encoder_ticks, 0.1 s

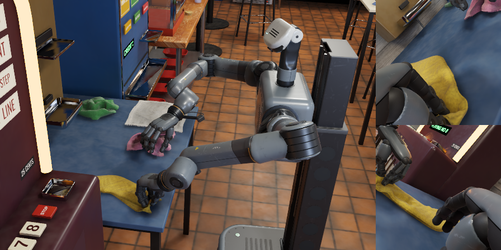R joints 70 51 -63 115 -129 39 -140, 490 114 835, 26 34 -91, 56 71 42, 48, tips 17 14 123, 26 79 125, 6 79 124, -16 80 121. L joints 43 121 -61 133 120 -16 -23, 475 344 783, 15 -8 -98, -82 55 -17, 0, tips 15 -36 124, 24 -49 124, 6 -49 125, -13 -47 121. Torso joints 453. Base. Camera 279 1497 1705, 6 -87 -48, -100 -9 3
2846,2629,1332,3354,576,2497,454,48,17,14,123,26,79,125,6,79,124,-16,80,121,2543,3423,1352,3561,3412,1861,1785,0,15,-36,124,24,-49,124,6,-49,125,-13,-47,121,453,0,0,2048

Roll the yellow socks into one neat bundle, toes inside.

2846,2628,1332,3353,576,2497,454,49,17,14,123,26,79,125,6,79,124,-16,80,121,2532,3414,1404,3556,3346,1782,1877,0,21,-70,107,22,-29,115,6,-37,119,-13,-47,121,453,0,0,2048
